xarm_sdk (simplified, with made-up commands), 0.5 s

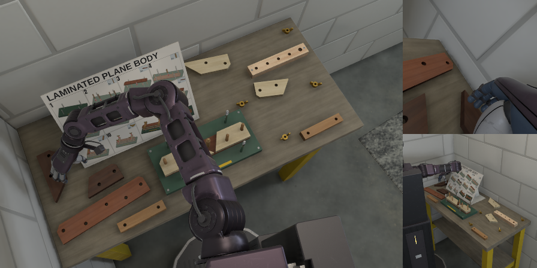R 443 -423 82, -1 1 -100, 80 60 0, 69, tips 13 -2 104, 18 80 106, 3 80 105, -10 80 102, -23 81 89. Base. Camera 131 -69 1177, -8 -34 -94, -98 18 1
arm.set_servo_cartesian([443.3, -423.2, 82.3, -180.0, -0.4, 127.1])
arm.set_gripper_position(723)
arm.move_thumb(12.6, -1.5, 104.3)
arm.move_index(17.7, 79.7, 105.5)
arm.move_middle(3.4, 79.6, 105.4)
arm.move_ring(-10.4, 79.9, 102.2)
arm.move_little(-23.2, 80.9, 89.4)
base.move(0.0, 0.0, 0.0)

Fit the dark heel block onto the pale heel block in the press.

arm.set_servo_cartesian([515.4, -428.0, 59.2, -179.9, 0.2, 109.6])
arm.move_thumb(12.7, -1.4, 104.4)
arm.move_index(17.7, 79.8, 105.5)
arm.move_middle(3.4, 80.2, 105.4)
arm.move_ring(-10.4, 80.6, 102.2)
arm.move_little(-22.9, 80.9, 89.0)
base.move(-0.1, -0.1, 0.0)
